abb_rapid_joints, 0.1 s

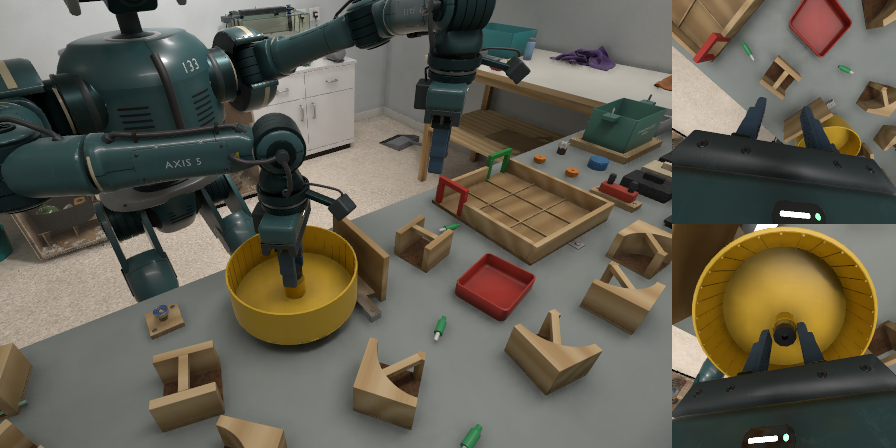R joints 97 9 -94 73 97 -89 22, 510 -1 78, 1 0 -100, 67 -74 1, 36. L joints 114 29 -104 57 -72 100 -124, 579 245 210, 0 0 -100, 48 -88 0, 48. Torso joints 258. Base. Camera 880 -225 477, -61 52 -59, 66 75 -2
T_ROB_R: MoveAbsJ [96.6,9.4,-93.9,73.4,96.5,-89.1,21.7], vmax, fine, tool0;
T_ROB_R: g_MoveTo 36.1;
T_ROB_L: MoveAbsJ [113.7,29.0,-103.8,57.2,-71.6,99.8,-123.9], vmax, fine, tool0;
T_ROB_L: g_MoveTo 48.3;
Set_torso [258.4];
Set_base [0.0,0.0,0.0];

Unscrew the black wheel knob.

T_ROB_R: MoveAbsJ [97.1,9.1,-94.9,72.8,97.3,-88.6,50.4], vmax, fine, tool0;
T_ROB_L: MoveAbsJ [113.6,29.1,-103.8,57.5,-71.6,99.6,-123.8], vmax, fine, tool0;
Set_torso [259.8];
Set_base [-0.1,0.0,0.0];
